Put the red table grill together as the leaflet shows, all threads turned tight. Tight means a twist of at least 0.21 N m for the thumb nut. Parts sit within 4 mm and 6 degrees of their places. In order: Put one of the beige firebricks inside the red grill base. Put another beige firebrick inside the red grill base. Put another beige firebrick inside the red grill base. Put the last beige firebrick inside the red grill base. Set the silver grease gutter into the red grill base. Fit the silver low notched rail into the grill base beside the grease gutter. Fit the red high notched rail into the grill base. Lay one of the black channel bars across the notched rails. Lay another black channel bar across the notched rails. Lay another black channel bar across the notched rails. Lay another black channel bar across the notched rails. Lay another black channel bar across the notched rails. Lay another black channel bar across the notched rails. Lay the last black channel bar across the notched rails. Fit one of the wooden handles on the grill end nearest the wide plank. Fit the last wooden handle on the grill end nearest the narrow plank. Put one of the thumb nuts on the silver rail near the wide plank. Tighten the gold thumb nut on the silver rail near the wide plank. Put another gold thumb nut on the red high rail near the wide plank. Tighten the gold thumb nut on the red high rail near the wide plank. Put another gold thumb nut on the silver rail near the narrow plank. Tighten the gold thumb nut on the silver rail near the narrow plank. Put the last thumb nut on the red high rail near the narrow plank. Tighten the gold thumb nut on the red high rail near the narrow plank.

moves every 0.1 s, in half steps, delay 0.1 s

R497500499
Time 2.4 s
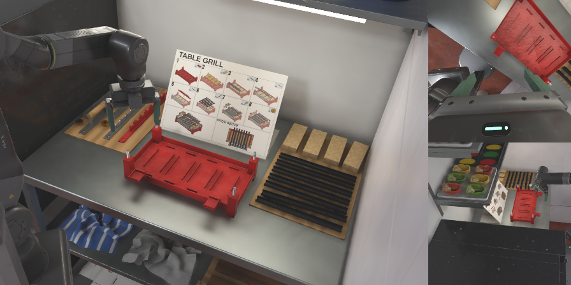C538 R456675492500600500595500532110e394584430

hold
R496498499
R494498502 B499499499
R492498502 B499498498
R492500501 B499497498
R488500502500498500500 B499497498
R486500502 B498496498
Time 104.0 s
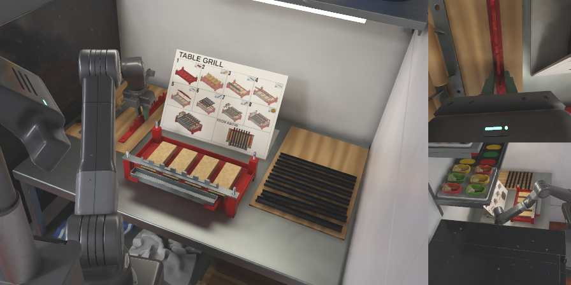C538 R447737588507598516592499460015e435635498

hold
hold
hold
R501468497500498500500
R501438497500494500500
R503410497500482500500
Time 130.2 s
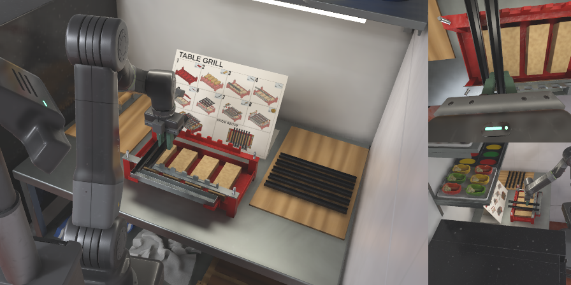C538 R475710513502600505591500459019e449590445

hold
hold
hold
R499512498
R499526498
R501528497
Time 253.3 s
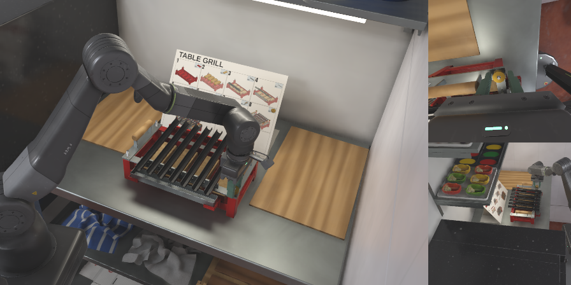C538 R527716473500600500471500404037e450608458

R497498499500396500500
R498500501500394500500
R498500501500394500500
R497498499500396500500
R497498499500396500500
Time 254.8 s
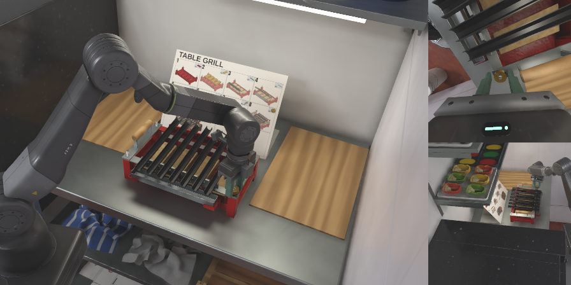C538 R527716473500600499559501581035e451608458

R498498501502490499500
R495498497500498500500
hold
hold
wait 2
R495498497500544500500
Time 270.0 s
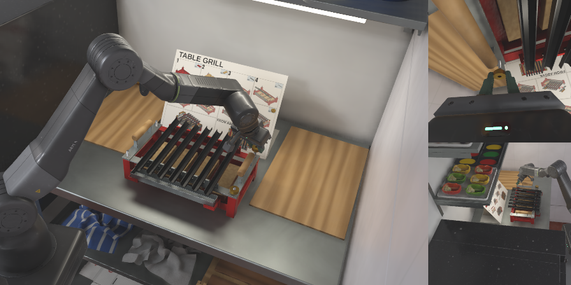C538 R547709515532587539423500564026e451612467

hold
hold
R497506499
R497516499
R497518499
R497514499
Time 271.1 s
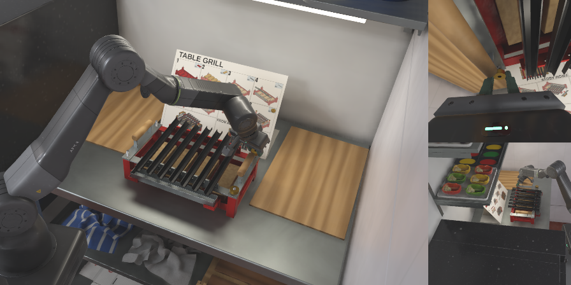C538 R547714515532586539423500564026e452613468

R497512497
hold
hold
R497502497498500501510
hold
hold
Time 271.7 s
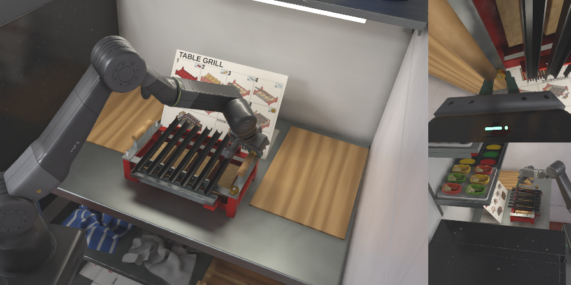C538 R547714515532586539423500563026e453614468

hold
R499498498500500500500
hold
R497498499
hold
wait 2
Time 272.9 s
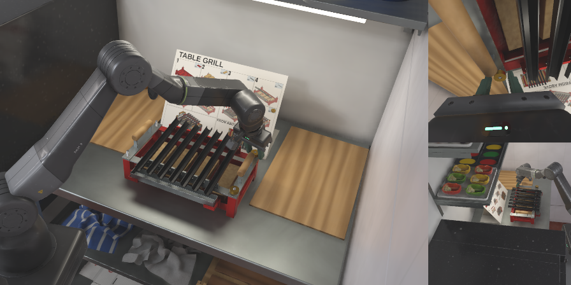C538 R546715515518596522423500563036e456620473

R496498495473500521500
R496496495473500521500
R494498496475492521500
R495498497483454512500
R497498497492414502500
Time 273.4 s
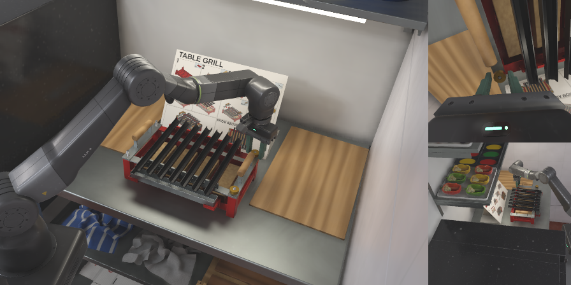C538 R546715514500600500414500552036e463632480

R497496497500396500500
R497496497500392500500
R497498499500390500500
R498498501500390500500
R497498499500390500500
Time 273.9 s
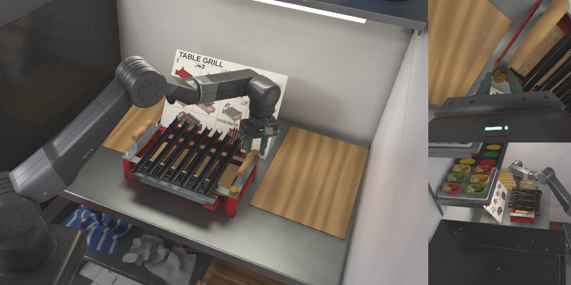C538 R546715514500600500410500456036e463632480

R497498499500390500500
R497498499500390500500
R497498499500390500500
R497498497500390500500
R499498496500390500500
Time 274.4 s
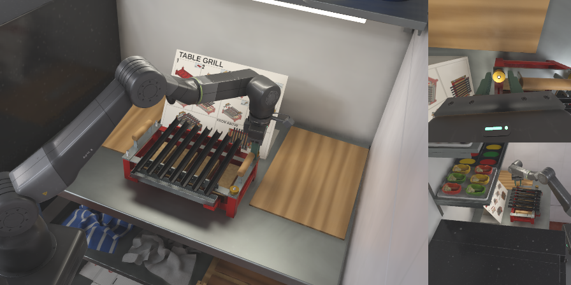C538 R546715514500600500491500400036e463632480

R499498498500392500500
R497498499500392500500
R497498499500390500500
R497496499500390500500
R497498499500390500500
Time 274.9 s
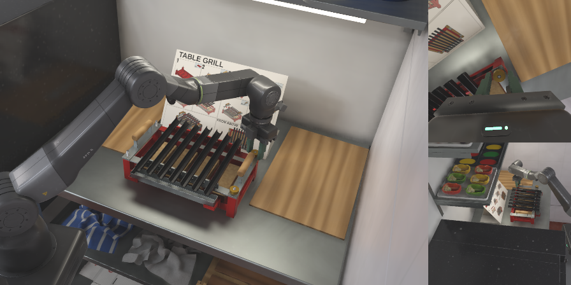C538 R546715514500600500580500440036e463632480

R497498499500390500500
R497498499500390500500
R497498499499390498500
R497498499499390498500
R497496499500390500500
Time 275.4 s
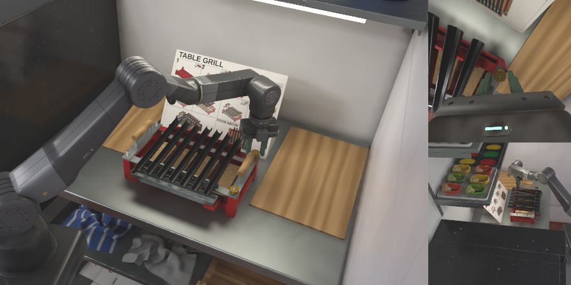C538 R546715514500600500593500538036e463632480

R497498499500392500500
R497498497500392500500
R497498497500390500500
R499498498500396500464
R499498498500432500500
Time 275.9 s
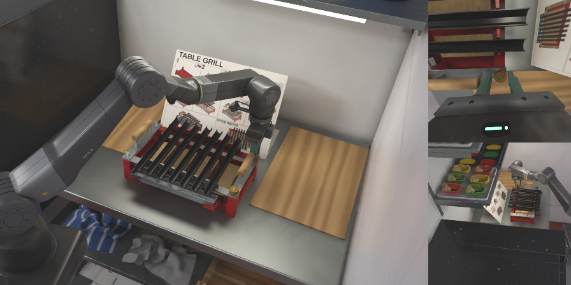C538 R546715514500600500518500598036e463632480

R497498499500470500500
hold
hold
R496496495500500500500
hold
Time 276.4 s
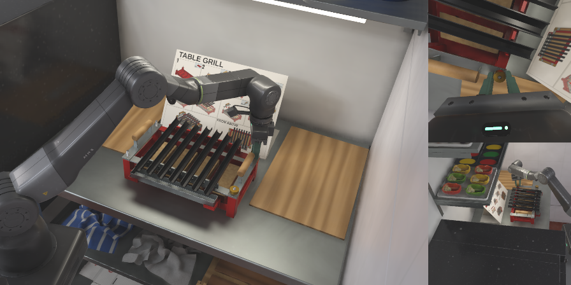C538 R546715514500600500504500600027e463632480

hold
R496496495500544500500
R496496495500588500500
R496496495500606500500
R496496495500606500500
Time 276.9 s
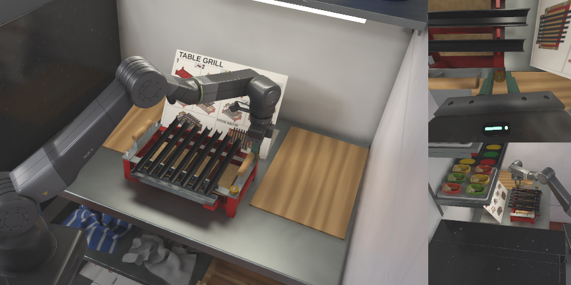C538 R546715514500600500552500586027e463632480

R496496495500606500500
R496496495500606500500
R496496495500608500500
R496496495500608500500
R496496495500606500500
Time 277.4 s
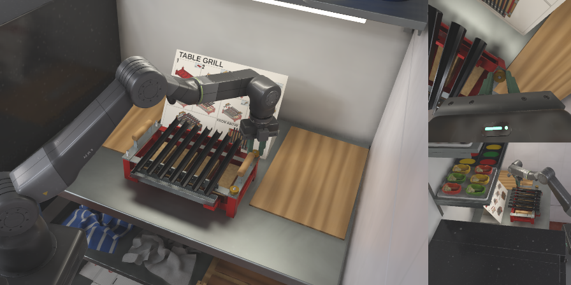C538 R546715514500600500600500496027e463632480

R496496495500606500500
R496496495500608500500
R496496495500608500500
R496496495500606500500
R496496495500606500500
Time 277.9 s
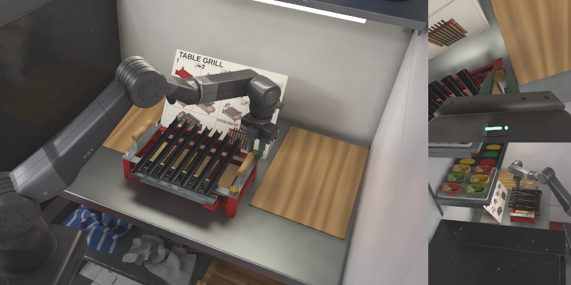C538 R546715514500600500561500421027e463632480

R496496495500608500500
R496496495500608500500
R496496495500606500500
R496496495500606500500
R496496495500608500500
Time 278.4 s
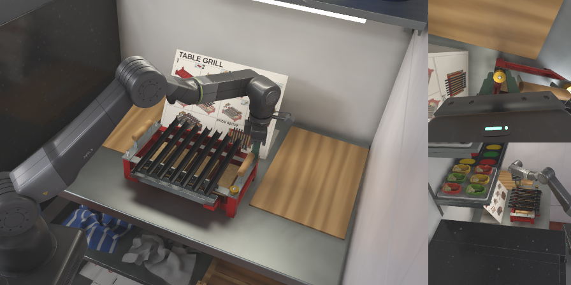C538 R546715514500600500470500405027e463632480

R496496495500608500500
R496496495500606500500
R496496495500606500500
R496496495500608500500
R496496495500608500500
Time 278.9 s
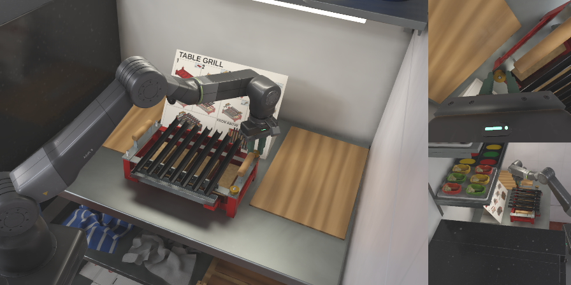C538 R546715514500600500404500472027e463632480

R496494495500606500500
R496494495500606500500
R496494495500608500500
R496494495500600500510
R496494495500568500509
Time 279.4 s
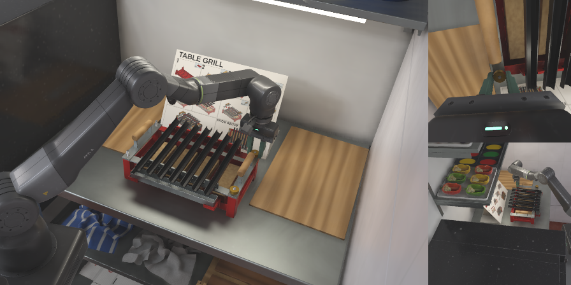C538 R546715514500600500421500562027e463632480

R496494495500532500500
hold
hold
R498500501500502500500
hold
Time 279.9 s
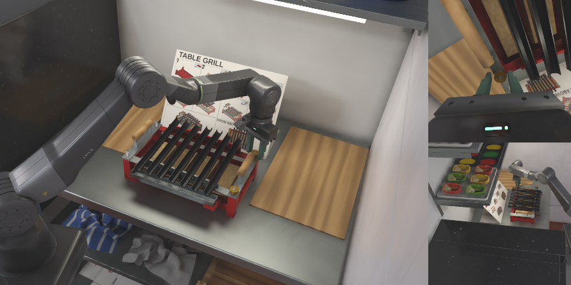C538 R546715514500600500431500572036e463632480

hold
hold
R497498499500456500500
R497498499500414500500
R497498499500398500500
R499498496502396499500
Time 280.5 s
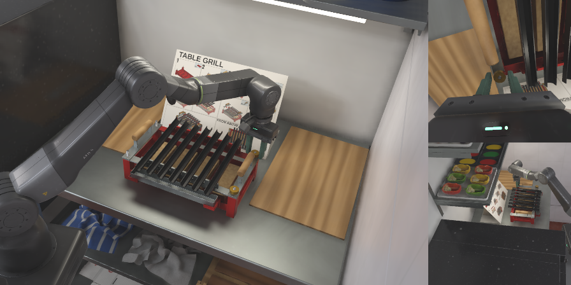C538 R546715514500600500408500539036e463632480

R499498496502396499500
R497496499500396500500
R497498499499396498500
R497498499500396500500
R497498499500396500500
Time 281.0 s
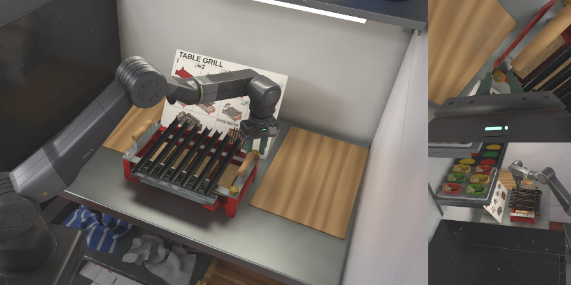C538 R546715514500600500416500446036e463632480

R497498499500396500500
R497498499500394500500
R497496499500394500500
R497498499500396500500
R497498497500396500500
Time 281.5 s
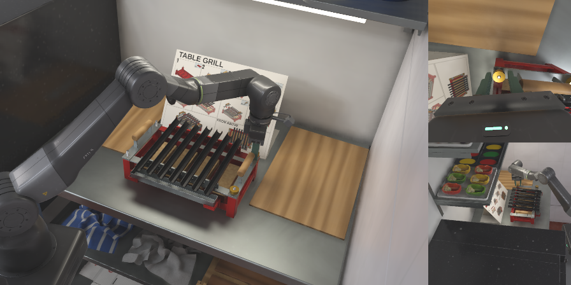C538 R546715514500600500497500400036e463632480

R497498497500396500500
R497498499500396500500
R497498499500396500500
R497498499500396500500
R497498499500396500500
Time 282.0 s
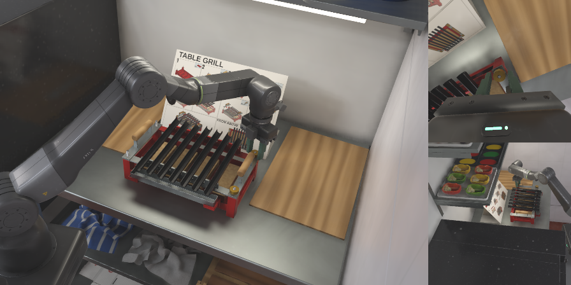C538 R546715514500600500581500441036e463632480

R497498499499396498500
R497498499501396497500
R497496499500396500500
R499498496500396500500
R499498498500396500500
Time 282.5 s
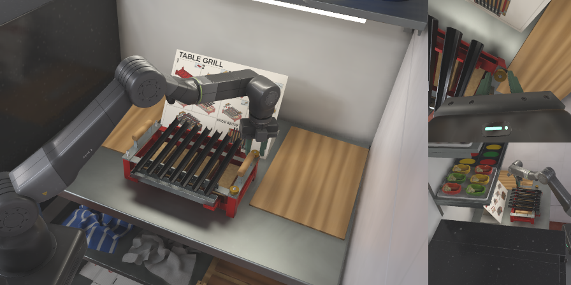C538 R546715514500600500594500534036e463632480

R497498499500396500500
R497498499500396500500
R497498499500396500500
R497498499500402500464
R497498499500436500500
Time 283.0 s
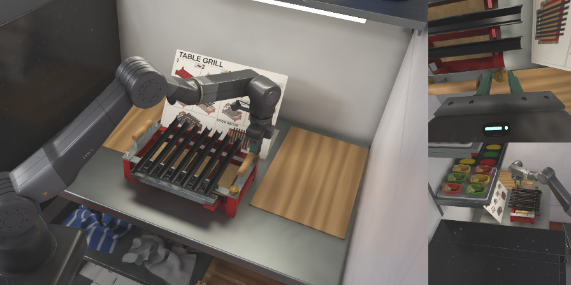C538 R546715514500600500526500597036e463632480

R497498499502472499500
R498498494500492500500
R496498495500498500500
hold
hold
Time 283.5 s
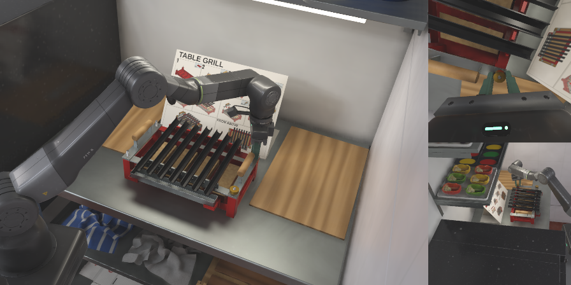C538 R546715514500600500504500600027e463632480

hold
hold
R498498494500544500500
R498498494500588500500
R498498494500604500500
R496498495500606500500
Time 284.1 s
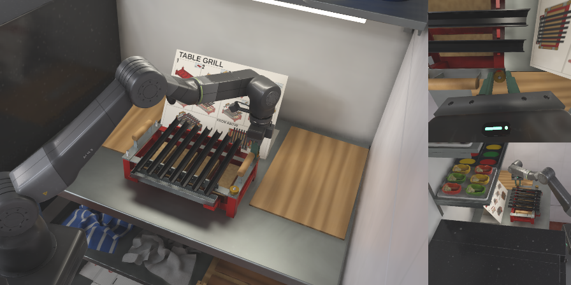C538 R546715514500600500551500586027e463632480

R496498495500608500500
R496498495500608500500
R496498495500606500500
R496498495500606500500
R496498495500608500500
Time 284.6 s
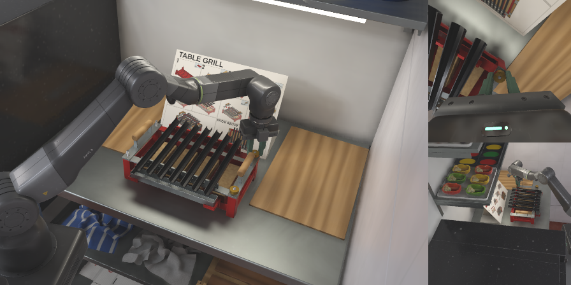C538 R546715514500600500600500506027e463632480

R496498495500608500500
R496498493500606500500
R496498493500606500500
R496498493501606502500
R496498495501608502500
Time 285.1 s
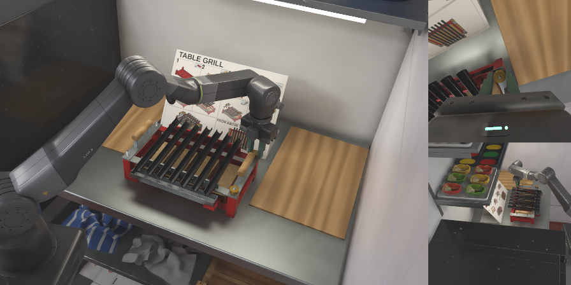C538 R546715514501600501562500421027e463632480

R496498495501608502500
R496498495501606502500
R494498496501606502500
R494498496501608502500
R494498496501608502500
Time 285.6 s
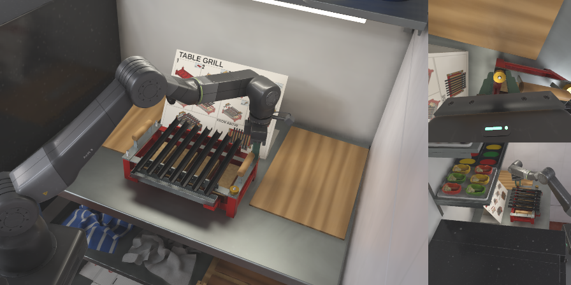C538 R546715514501600500469500405027e463632480

R494498496501606502500
R496498495500606500500
R496498495500608500500
R496498495500608500500
R497498497500606500500
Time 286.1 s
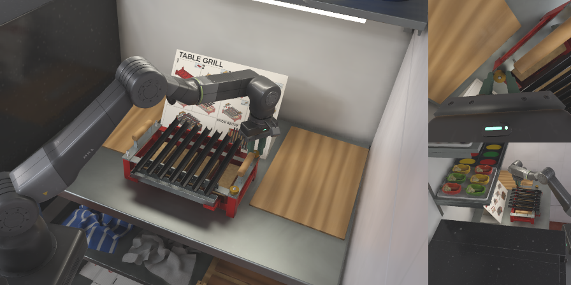C538 R546716514500600500404500472027e463632480

R497498497500606500500
R497498497500606500500
R497498497500606500500
R497498497502600499510
R497498497500568500509
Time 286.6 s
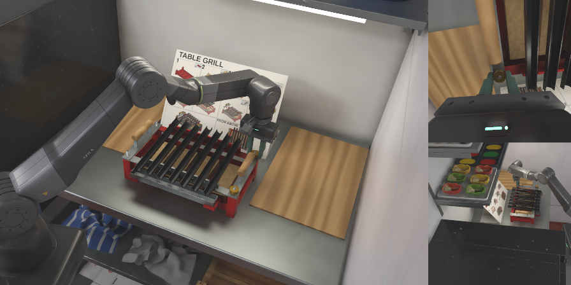C538 R546716514500600500421500562027e463632480

R497498497500532500500
hold
hold
hold
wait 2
R497496499500458500500
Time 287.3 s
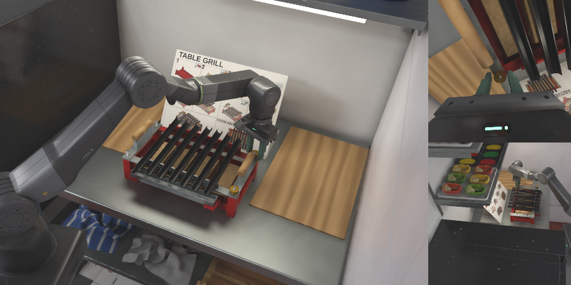C538 R546716514500600500431500572036e463632480

R497496499500414500500
R497498497500396500500
R497498497500396500500
R499498498500396500500
R497498499500396500500
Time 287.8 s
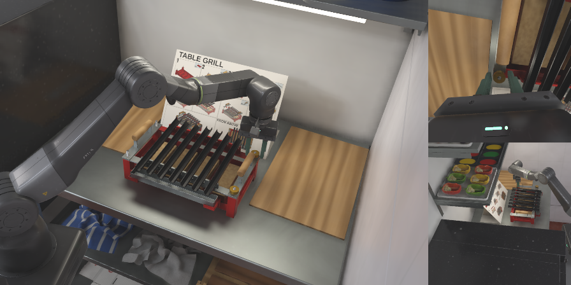C538 R546715514500600500400500501036e463632480

R497498499500396500500
R497496499500396500500
R497498499500396500500
R497498499500396500500
R497498499500396500500
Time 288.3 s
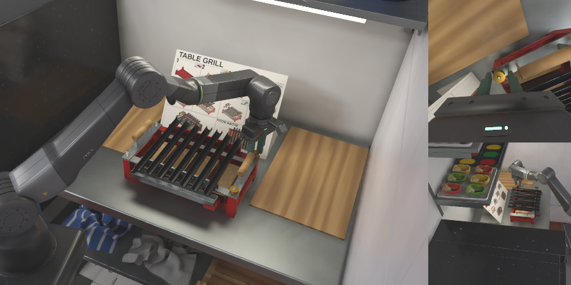C538 R546716514500600500442500418036e463632480

R497498499500396500500
R497498499500396500500
R497498497500396500500
R497498497500396500500
R499498498500396500500
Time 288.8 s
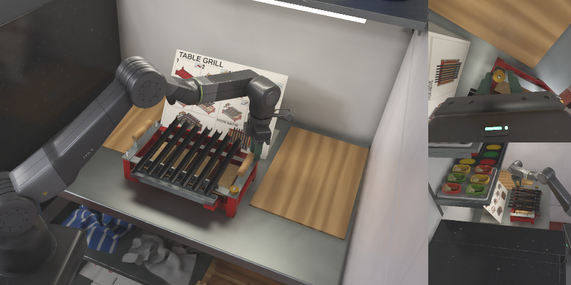C538 R546716514500600500535500406036e463632480

R499498498500396500500
R497498499500396500500
R497496499500396500500
R497498499500396500500
R497498499500396500500
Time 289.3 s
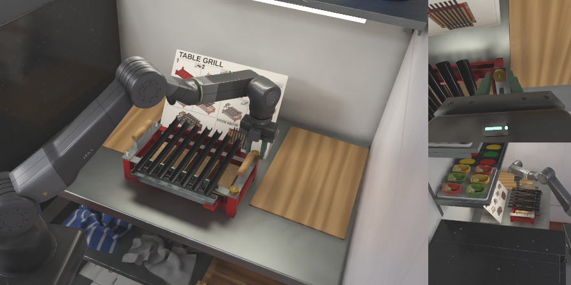C538 R546715514500600500597500476036e463632480

R497498499500396500500
R497498499500396500500
R497498499500396500500
R497498499502396499500
R497498497502396499500
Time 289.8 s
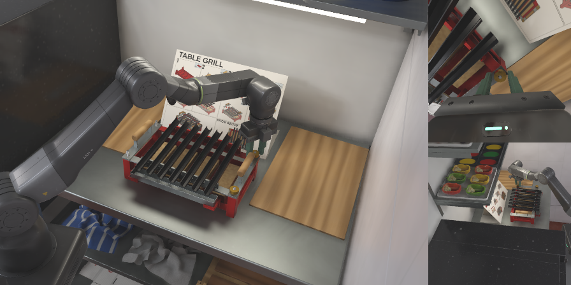C538 R546716514500600500575500566036e463632480

R497496497499396498500
R497496499499402498464
R497498499500434500500
R499498498500470500500
hold
